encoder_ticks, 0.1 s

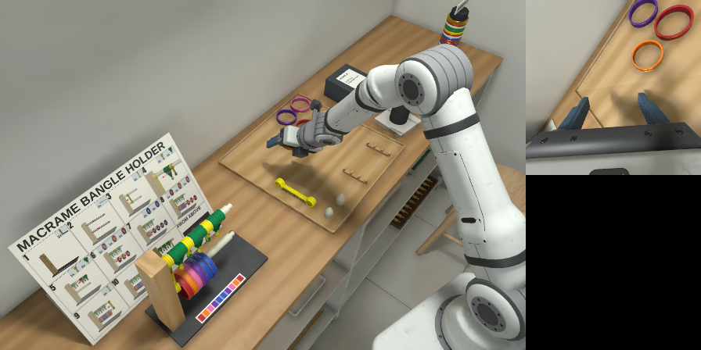R joints 3 42 106 -52 -12 -96, 724 2 97, 63 13 -76, -37 -81 -45, 80. Torso joints 518. Base. Camera 15 547 1015, 54 -36 -76, -56 -83 0
2081,2523,3256,1453,1915,960,80,518,0,0,2048

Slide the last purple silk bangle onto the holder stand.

2085,2567,3163,1464,1999,926,80,518,0,0,2048
